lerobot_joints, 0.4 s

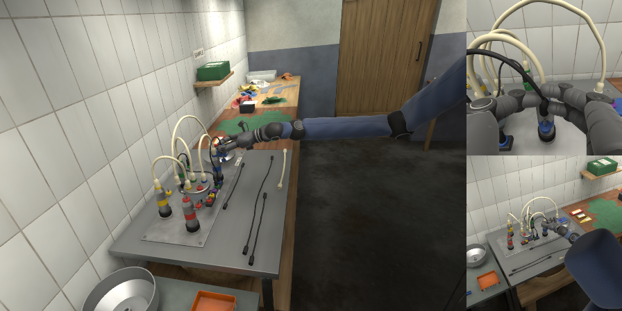R joints -1 40 9 94 -3 -30 139, 850 -769 196, 88 -37 -29, -41 -90 -12, 1, tips 0 -15 158, 15 2 158, -15 15 160. Torso joints 938. Base. Camera 883 288 701, -8 -88 -47, -98 15 -12
{"j1.pos": -0.8, "j2.pos": 40.3, "j3.pos": 9.3, "j4.pos": 93.6, "j5.pos": -2.7, "j6.pos": -30.2, "j7.pos": 139.0, "grip.pos": 1, "thumb_x.pos": 0.0, "thumb_y.pos": -14.8, "thumb_z.pos": 157.9, "index_x.pos": 15.2, "index_y.pos": 2.3, "index_z.pos": 158.5, "middle_x.pos": -15.2, "middle_y.pos": 15.3, "middle_z.pos": 160.4, "t1.pos": 937.9, "forward.pos": 0.0, "left.pos": 0.0, "turn_left.pos": 0.0}

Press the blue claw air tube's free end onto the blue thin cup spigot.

{"j1.pos": -1.2, "j2.pos": 40.7, "j3.pos": 8.6, "j4.pos": 93.3, "j5.pos": -1.9, "j6.pos": -29.6, "j7.pos": 137.1, "grip.pos": 0, "thumb_x.pos": 0.0, "thumb_y.pos": 5.6, "thumb_z.pos": 144.9, "index_x.pos": 15.2, "index_y.pos": -12.2, "index_z.pos": 148.7, "middle_x.pos": -15.2, "middle_y.pos": -4.9, "middle_z.pos": 150.1, "t1.pos": 937.9, "forward.pos": 0.0, "left.pos": 0.0, "turn_left.pos": 0.0}
